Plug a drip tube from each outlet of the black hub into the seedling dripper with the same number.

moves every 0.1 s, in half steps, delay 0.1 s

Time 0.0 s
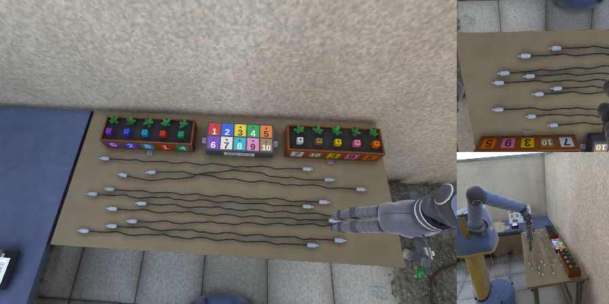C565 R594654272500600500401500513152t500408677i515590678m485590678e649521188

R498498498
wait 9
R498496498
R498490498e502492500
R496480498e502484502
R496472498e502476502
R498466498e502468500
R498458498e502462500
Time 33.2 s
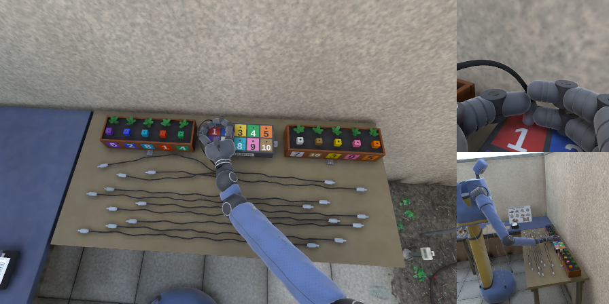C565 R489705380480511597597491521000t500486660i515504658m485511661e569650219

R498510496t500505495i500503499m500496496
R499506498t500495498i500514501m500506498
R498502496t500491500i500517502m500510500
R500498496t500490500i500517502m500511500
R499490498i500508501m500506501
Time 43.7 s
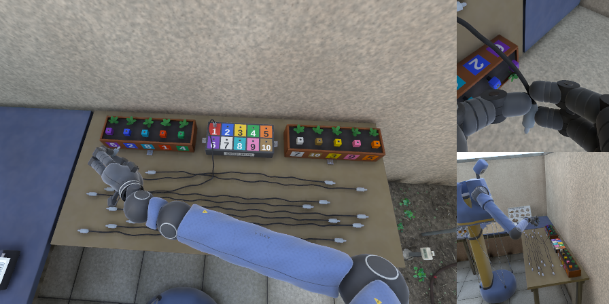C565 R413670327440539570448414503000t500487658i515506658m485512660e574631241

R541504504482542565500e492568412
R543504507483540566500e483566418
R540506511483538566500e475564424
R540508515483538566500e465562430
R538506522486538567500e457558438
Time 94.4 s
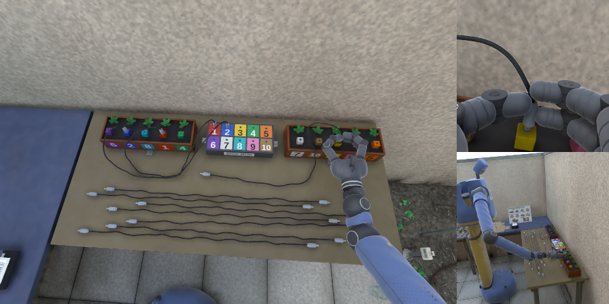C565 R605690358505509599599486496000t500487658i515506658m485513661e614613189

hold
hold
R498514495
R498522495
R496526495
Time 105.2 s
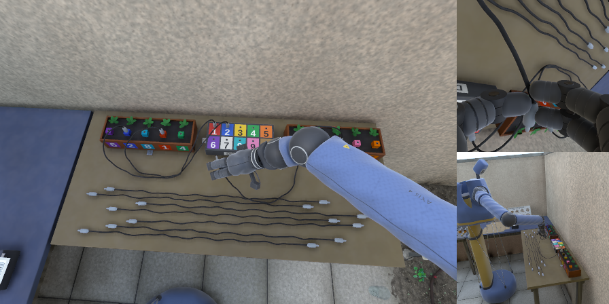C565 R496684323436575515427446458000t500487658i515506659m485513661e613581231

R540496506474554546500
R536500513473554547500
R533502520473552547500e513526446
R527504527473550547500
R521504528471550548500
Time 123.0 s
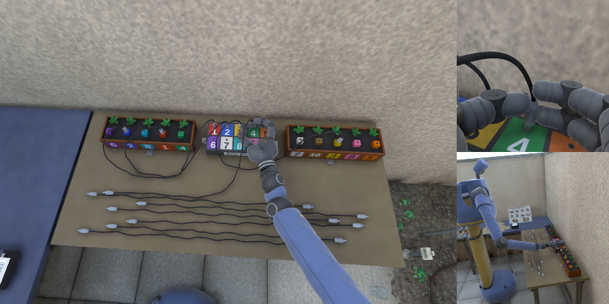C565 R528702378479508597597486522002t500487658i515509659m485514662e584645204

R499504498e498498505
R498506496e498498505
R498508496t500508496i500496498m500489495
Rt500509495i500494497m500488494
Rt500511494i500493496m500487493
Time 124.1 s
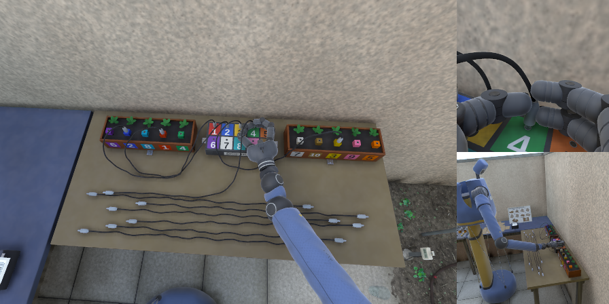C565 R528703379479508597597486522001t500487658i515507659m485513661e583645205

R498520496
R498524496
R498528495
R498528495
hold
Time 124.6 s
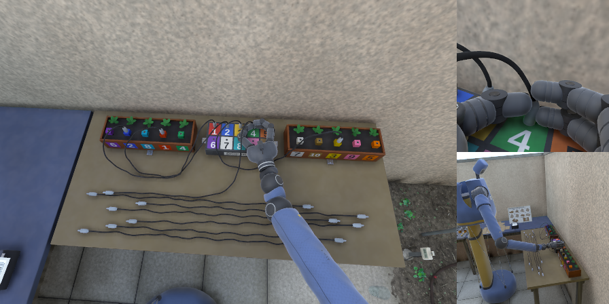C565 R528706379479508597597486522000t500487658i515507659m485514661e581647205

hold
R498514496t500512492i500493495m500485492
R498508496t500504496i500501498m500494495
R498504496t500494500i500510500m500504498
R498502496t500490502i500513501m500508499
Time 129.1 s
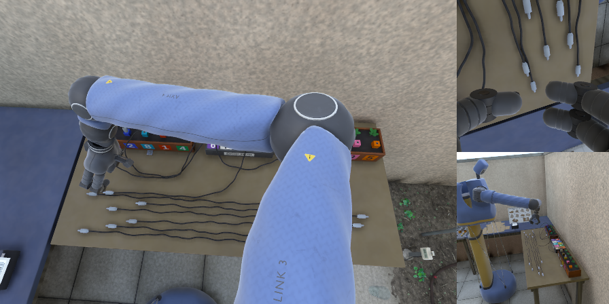C565 R404681314469594485474476406022t500477659i515522660m485522660e535576295

R419546490521470473500e341478531
R433568492521470473500e348492517
R449588494519470474500e353512504
R467590495515476478500
R481574495511486486500
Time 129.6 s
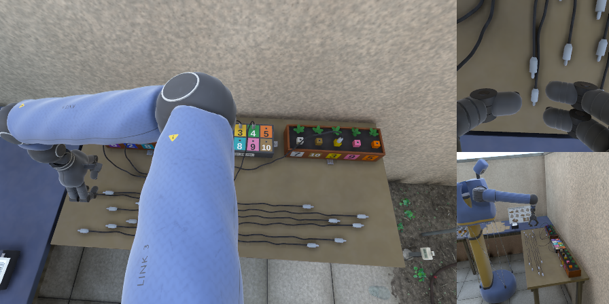C565 R387699312495600497500497400022t500477659i515522660m485522660e493573301

R492544497506494493500
R498516496
R498500496
hold
R501500497
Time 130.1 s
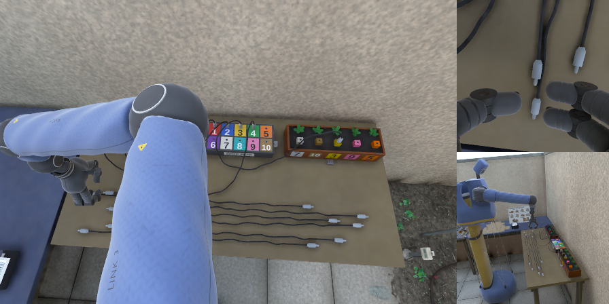C565 R386707312500600500505500400022t500477659i515522660m485522660e482578300

R513516494
R527534492500498500500
R534546494
R534552494501498502500
R522548495
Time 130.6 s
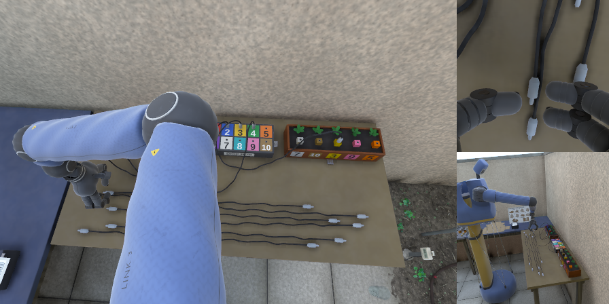C565 R392715312500600500506500400022t500477659i515522660m485522660e486581299

R509536496500498500500
R499524498
R499518498
R499510498
hold
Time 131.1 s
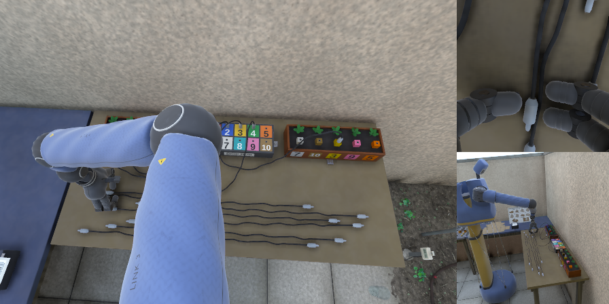C565 R394724311500600500507500400022t500477659i515522660m485522660e488587298

hold
Rt500503500i500497500m500497500
Rt500505500i500495500m500495500
Ri500495500
Rt500504500i500495500m500495500
Rt500503500i500495500m500495500
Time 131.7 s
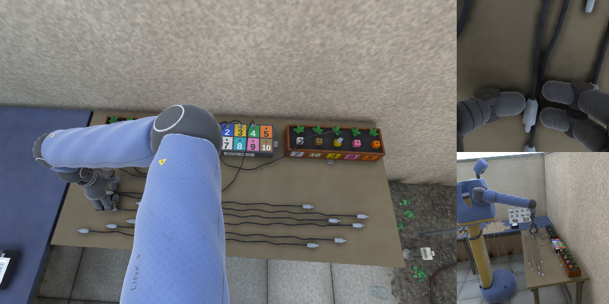C565 R394724311500600500507500400014t500481659i515518660m485518660e488588297

Rt500503500i500495500m500495500
Rt500503500i500495500m500495500
Rt500499500i500495500m500495500
Ri500495500m500500499
Ri500495500m500501500
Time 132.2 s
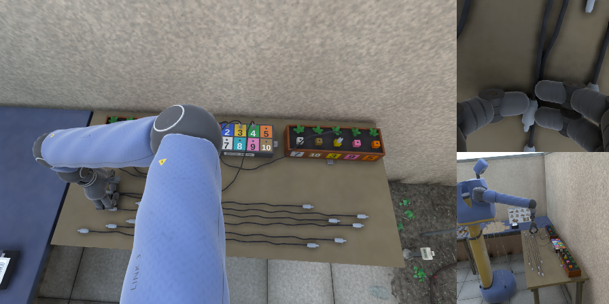C565 R394724311500600500507500400005t500484659i515511660m485512661e488587297

Ri500495500
Ri500494499
Rt500505498i500498498m500497499
Ri500498498m500496499
Rt500506497m500495498
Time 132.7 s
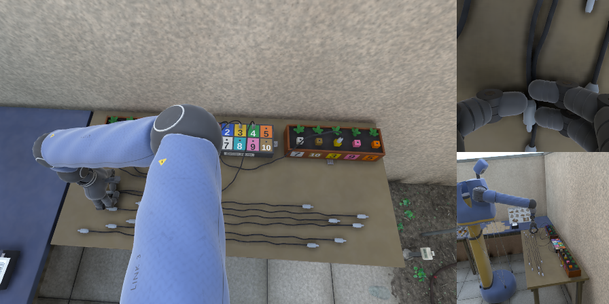C565 R394724311500600500507500400003t500483659i515505660m485513660e488588297

Rt500506497i500497498
Rt500507497m500495498
Rt500507496
Rt500508496i500496498m500494497
Rt500508495m500493497
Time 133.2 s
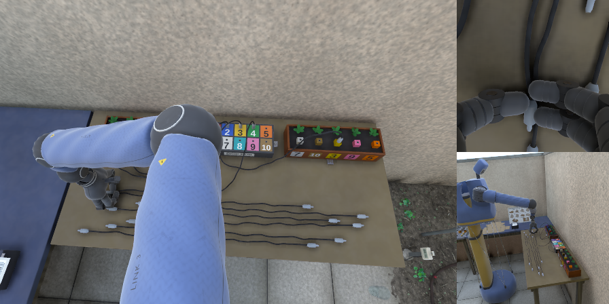C565 R394724311500600500507500400002t500484659i515505659m485512660e488588297

Ri500495498
R499500498t500509495m500492497
Rt500510494i500495497m500492496
Ri500494497
R499500498t500511494m500491496
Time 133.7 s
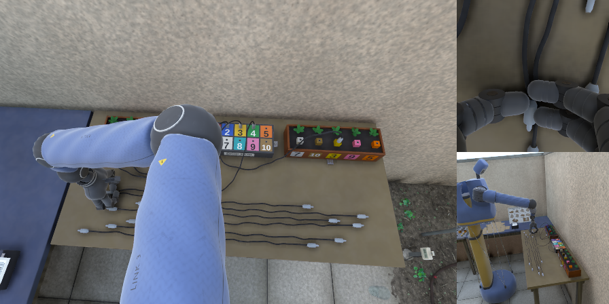C565 R394724311500600500507500400001t500485660i515504659m485512660e488588297

hold
Rt500512493i500494496m500490495
Ri500493496
R499496498t500513492m500489495
R499484498i500492496
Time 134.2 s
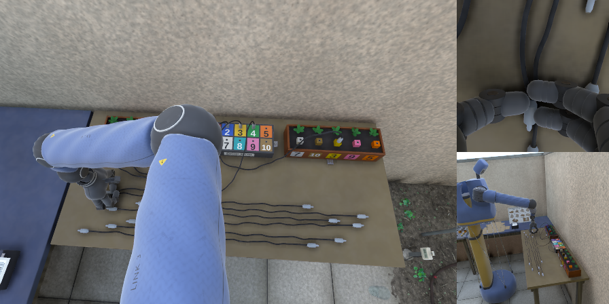C565 R394724311500600500507500400000t500485660i515503659m485512660e488588297

R499468498t500514491i500492495m500488494
R499456498e507466510
R504440498501504502500
R508420499500514509500t500515490i500491494m500487493
R514412498496526517500e589458509
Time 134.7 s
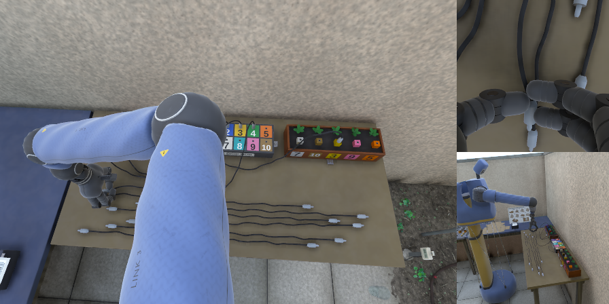C565 R394714311499600501505501400000t500485660i515503659m485512661e491581300

R522418499494540527500e618470500
R523428497493550534500e642498485
R525434498490554537500
R525438498486558539500
R528442499483562540500
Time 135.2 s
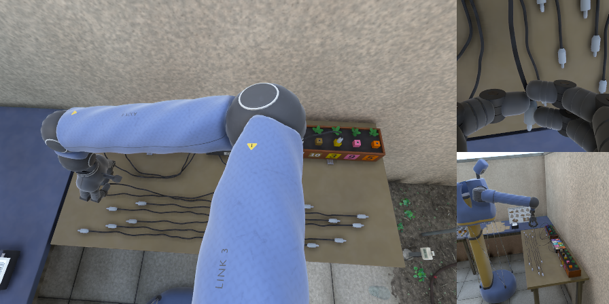C565 R399693311474597501468493405000t500485660i515503659m485512661e523577298

R530448500482562543500
R536456502482562543500e644554419
R541460504479564542500e634552413
R543466507475564544500
R545476509475562544500
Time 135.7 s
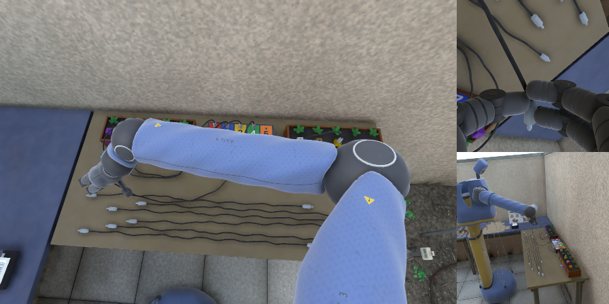C565 R408679312443582511430459441000t500485660i515502659m485512661e561589279

R546482510474560544500
R544484511474558546500
R547490512474560546500e577556392
R547494512473560547500
R547496512472558550500
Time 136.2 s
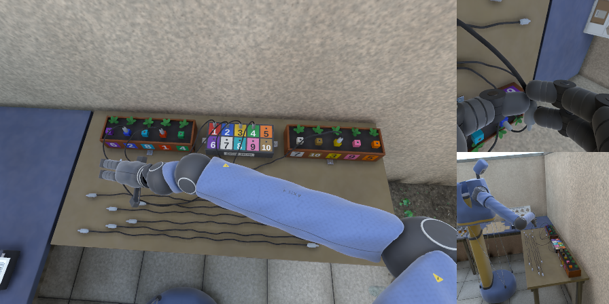C565 R420672315426560531436423496000t500485660i515502659m485512661e585605252

R547500512473556549500
R546502515473556549500
R546504515474556551500e516558412
R545504517476554554500e506558419
R543504518477552556500
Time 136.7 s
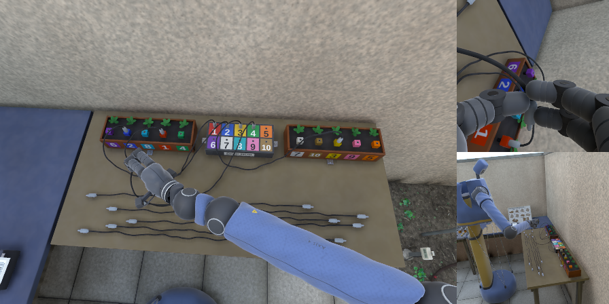C565 R433671321427538557486410542000t500485660i515502659m485512661e595619227

R543504523478552555500
R543504527481552556500
R540506531482552558500e457580442
R539506535485552559500e443582451
R535506544487550560500e426588456
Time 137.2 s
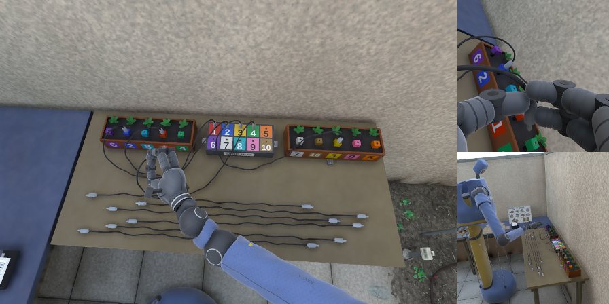C565 R446670329444518581553432551000t500485660i515502659m485512661e590636210

R532508554488550562500e410592463
R526510563493550564500e391594476
R520514574497548563500
R518522586498540551500
R518534590501530537500e396550522
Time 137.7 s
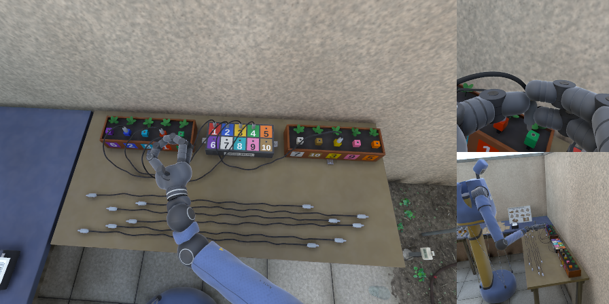C565 R455671346477503597596482523000t500485660i515502659m485512661e566659203

R512548567502518519500e429528522
R505558537501508506500e457516512
R502554514e476510504
R497542503
R496522500
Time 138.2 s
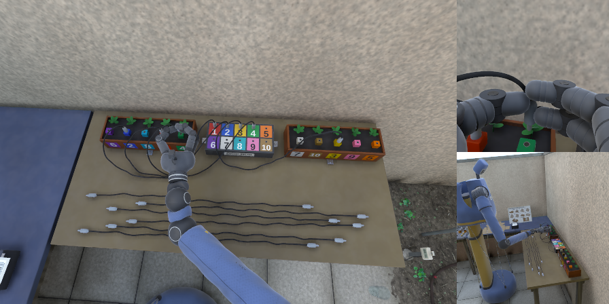C565 R459684362491499600600500509000t500485660i515502659m485512661e550666207

R497508499
hold
hold
R497504499497500499500
R496510502495500498500
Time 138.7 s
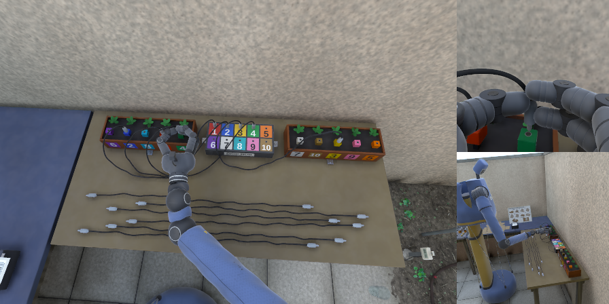C565 R459687362491500600600500509000t500485660i515502659m485512661e548667207

R495510504
R498508505
R497506503
R497504503
R498504501
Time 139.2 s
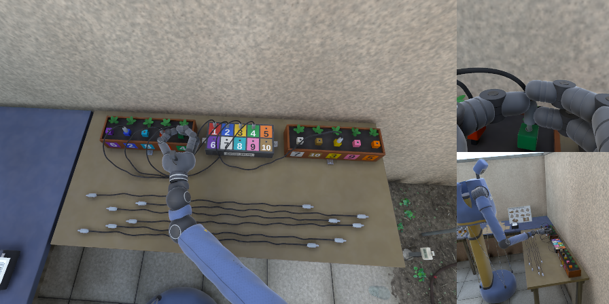C565 R459690364491502600600499509000t500485660i515502659m485512661e547667207

R499506498
R498508496
R498508496
hold
hold
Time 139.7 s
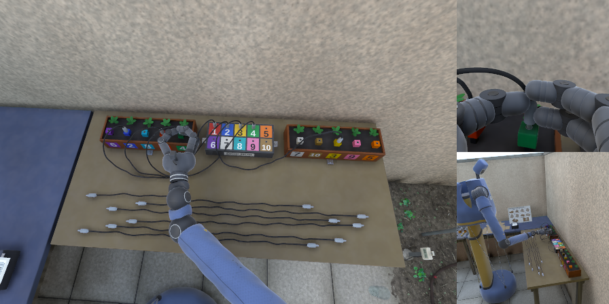C565 R459691364491502600600499509000t500485660i515502659m485512660e547667207

R498514496
R498522496
R498526496
R499530494e498502501
R500528496
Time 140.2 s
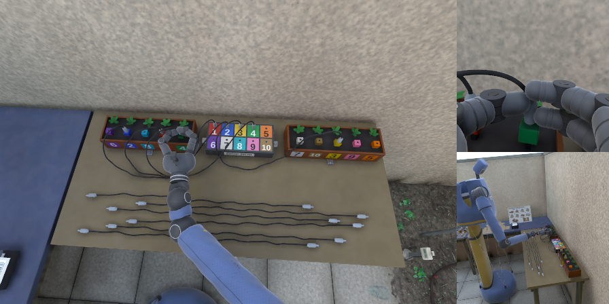C565 R459693364491502600600499509000t500486660i515502659m485512661e546668207

hold
hold
hold
R498514496t500513491i500495496m500488494
R498508496t500505495i500505499m500497497
R498504496t500495498i500516501m500506499
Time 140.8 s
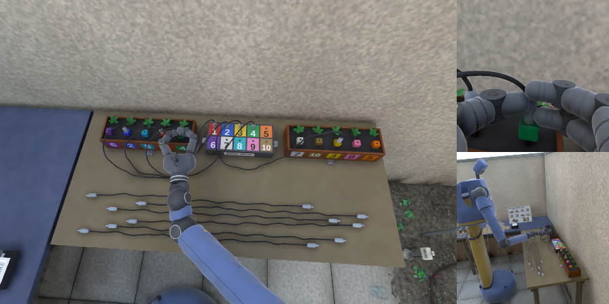C565 R459693364491502600600499509000t500486660i515502658m485512661e546668208

R500502496t500491500i500519502m500509500
R501498497t500491500i500516502m500510500
R499490498i500508501m500506500
R497490497t500499500i500502500m500502500
R498492495
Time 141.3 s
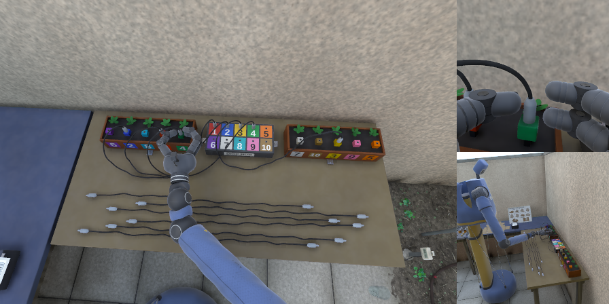C565 R459693364491502600600499509023t500476658i515522660m485522660e546668207

R499490478
R501484458
R504472435499498498500e537494464
R508460418499496494500
R509450411497484479500e576480434
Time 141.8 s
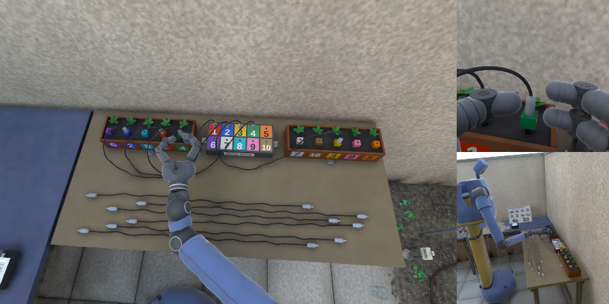C565 R460688353490503599599498510022t500477659i515522660m485522660e551667202

R507444412497470464500e596468416
R502442420500458454500e601456423
R488446429503454448500e598448446
R462462443506450445500e588438496
R438476457510446443500
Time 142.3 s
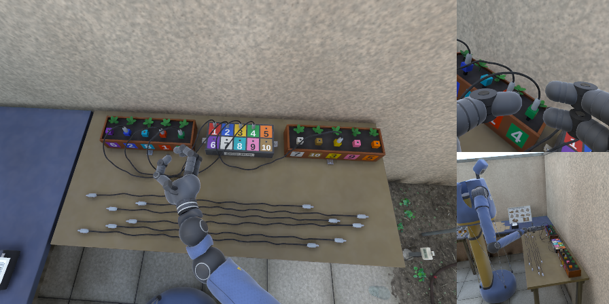C565 R458675331463513592583461539022t500477659i515522660m485522660e574658184

R430486470512444442500
R430492476514444443500
R433496481518444446500
R433496481521444447500
R434496485522442446500e512440606
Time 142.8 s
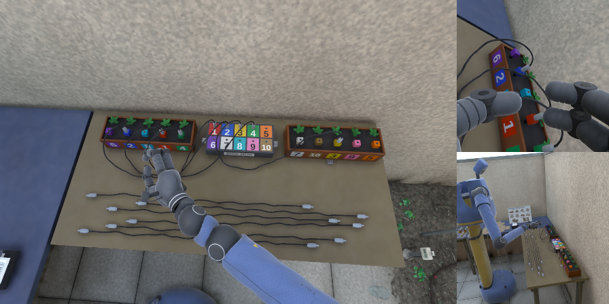C565 R439673323434529569527423558022t500477659i515522660m485522660e588643201

R435498487523442448500e500440614
R437498491525442452500
R437498491526440454500
R437498491526440454500
R437498491526440456500
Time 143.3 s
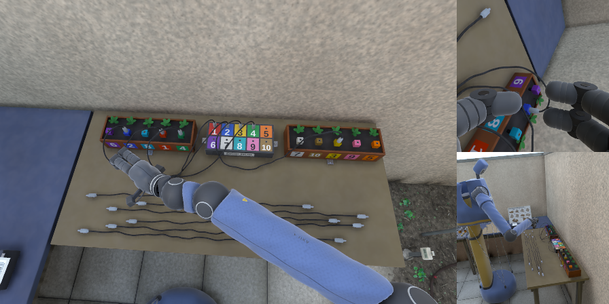C565 R422673319423549541463413533022t500477659i515522660m485522660e585630228

R435500491528438455500
R434500490529438457500e427436628
R434500490528438459500
R435500491526436460500
R434504490526436460500
